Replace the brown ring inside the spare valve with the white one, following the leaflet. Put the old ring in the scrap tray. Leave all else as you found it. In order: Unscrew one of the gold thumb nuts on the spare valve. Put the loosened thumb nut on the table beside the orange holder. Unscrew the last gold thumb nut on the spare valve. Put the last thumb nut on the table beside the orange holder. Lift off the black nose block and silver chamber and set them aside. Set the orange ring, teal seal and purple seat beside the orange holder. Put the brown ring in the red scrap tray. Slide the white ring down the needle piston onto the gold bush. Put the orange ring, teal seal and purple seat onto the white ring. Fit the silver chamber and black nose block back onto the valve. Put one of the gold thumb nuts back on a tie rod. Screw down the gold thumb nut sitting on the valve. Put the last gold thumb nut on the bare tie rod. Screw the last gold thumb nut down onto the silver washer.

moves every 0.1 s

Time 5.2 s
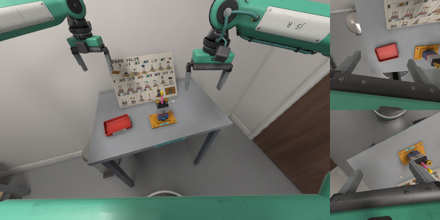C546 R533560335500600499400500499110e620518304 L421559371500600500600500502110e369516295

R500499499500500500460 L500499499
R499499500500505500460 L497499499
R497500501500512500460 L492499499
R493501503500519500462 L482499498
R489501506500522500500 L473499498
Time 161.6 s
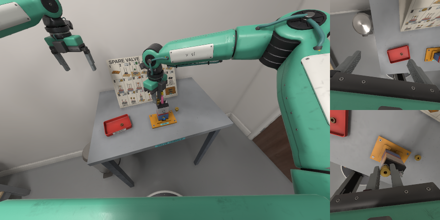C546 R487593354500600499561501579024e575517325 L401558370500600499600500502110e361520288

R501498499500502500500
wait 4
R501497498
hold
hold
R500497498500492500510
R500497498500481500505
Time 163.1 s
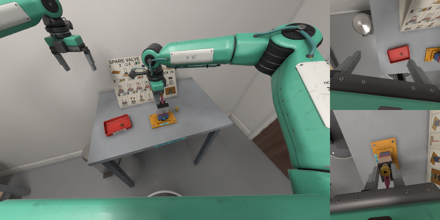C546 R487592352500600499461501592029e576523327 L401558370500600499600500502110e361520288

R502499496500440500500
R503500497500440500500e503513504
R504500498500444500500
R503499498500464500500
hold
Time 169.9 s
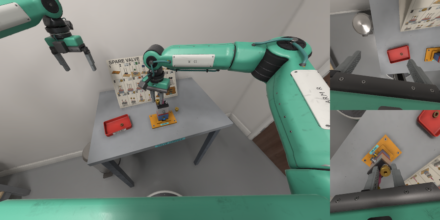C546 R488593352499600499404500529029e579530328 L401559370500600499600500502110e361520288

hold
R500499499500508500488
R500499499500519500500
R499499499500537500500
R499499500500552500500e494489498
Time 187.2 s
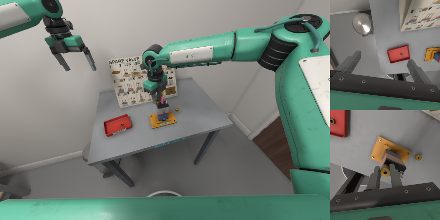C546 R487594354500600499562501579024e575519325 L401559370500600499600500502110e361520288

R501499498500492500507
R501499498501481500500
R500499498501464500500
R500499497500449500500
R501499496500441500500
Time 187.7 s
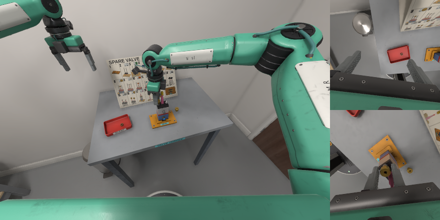C546 R487594353500600499505501600029e576523327 L401558370500600499600500502110e361520288

R501500496500440500500e502513504
R502500496500440499500
R502499496500440499500
R503499497500440500500
R503499498500444500500
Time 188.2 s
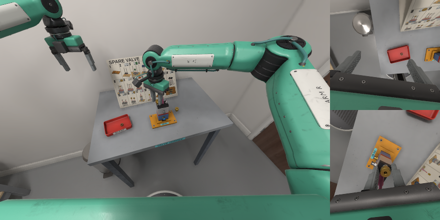C546 R488593352500600499413500549029e578530328 L401558370500600499600500502110e361520288

R503500499500464500500
hold
R501499499500498500500
hold
hold
R501499499500509500488e498495499
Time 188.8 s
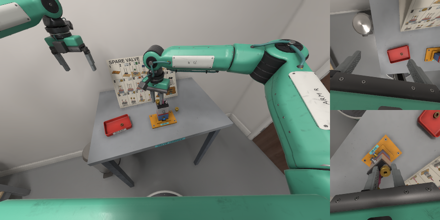C546 R488594352500600499404500529029e579532329 L401558370500600499600500502110e361520288

R500499499500520500500
R499499499500536500500
R499499500500551501500
R499499501500559501500
R499499501500560500493e494487497
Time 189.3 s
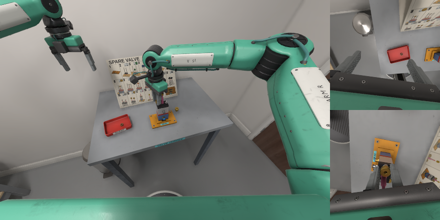C546 R487594352500600499448501585024e577528328 L401558370500600499600500502110e361520288

R500499501500560500504
R501499501501560500500
R501499501500560500500
R502499501500556501500
R502499500500536501500e497491497
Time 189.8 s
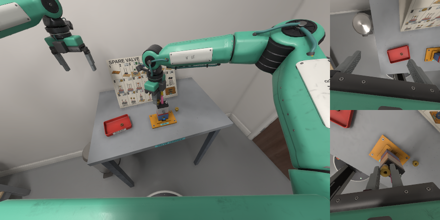C546 R487594354500600499552501585024e575521326 L401558370500600499600500502110e361520288

hold
hold
R501498499500500500500
R501498499500499500510
R501498499501492500505
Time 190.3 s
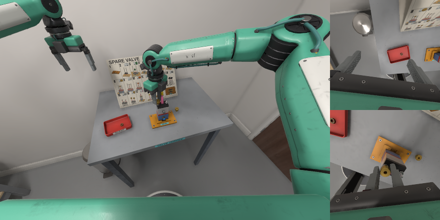C546 R487594354499600499560501580034e575519325 L401558370500600499600500502110e361520288

R500499498501481500500
R500500497500464499500
R501500497500449499500
R501499497500441500500
R501499496500440500500
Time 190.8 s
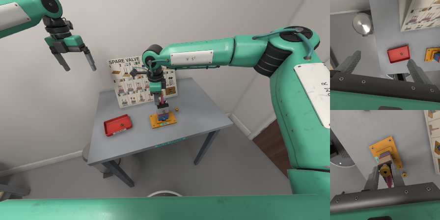C546 R487593353500600499482501598029e577525327 L401558370500600499600500502110e361520288

R502500496500440500500e502513504
R502500497500440500500e502511503
R503499497500440500500
R503499498500444499500
R503499499500465499500
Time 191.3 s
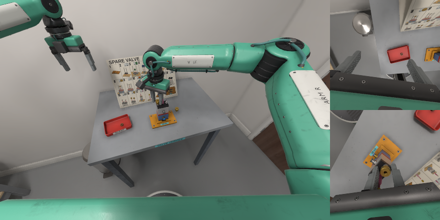C546 R488594352500600499406500534029e578531329 L401558370500600499600500502110e361520288

R502499499500487500500
hold
hold
R500499499500509500488
R500499499500519500500
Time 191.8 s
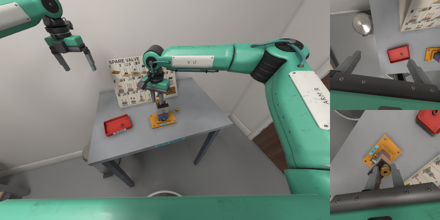C546 R488594352500600499407500537024e578532329 L401558370500600499600500502110e361520288

R499499499500536500500e495493499
R499499500500552501500
R499499500500559501500
R500499501500560500500e494487497
R500499501500560500500
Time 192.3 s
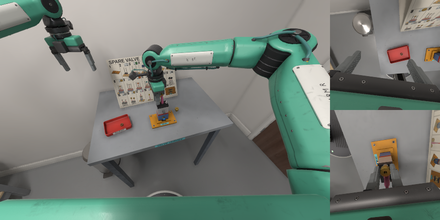C546 R487594353500600499479501598023e577526327 L401558370500600499600500502110e361520288

R500499501500560500500
R501499502501560500500
R502499501501556500500
R502499501500536500500
hold
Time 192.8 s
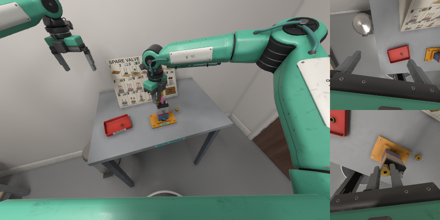C546 R487594354500600499561501579023e575521326 L401558370500600499600500502110e361520288

R501499499501502500500
hold
hold
R501499499500492500510e499501501
R501499499500481500506
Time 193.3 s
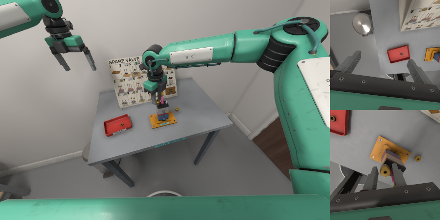C546 R487594354500600499555501584033e575521326 L401559370500600499600500502110e361520288

R501499498500466500500
R501500497500454500500
R501499497500448500500
R501499497500447500500e502511503
R502499497500446500500
